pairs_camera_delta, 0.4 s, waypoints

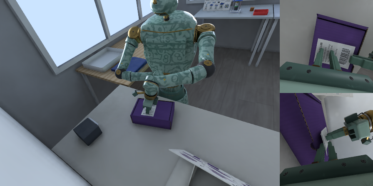R 71 47 902, -26 81 -53, -22 -59 -78, 12. L 50 103 847, -4 71 70, 30 -66 69, 20. Base. Camera 1508, -15 -74 -65

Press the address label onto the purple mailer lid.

R: position x=+0 y=-4 z=-3 | L: position x=+1 y=+5 z=+5 rotation rx=+0.0 ry=+0.0 rz=-0.1 grip=+1 | base forward=+0 left=+0 turn_left=+0.0
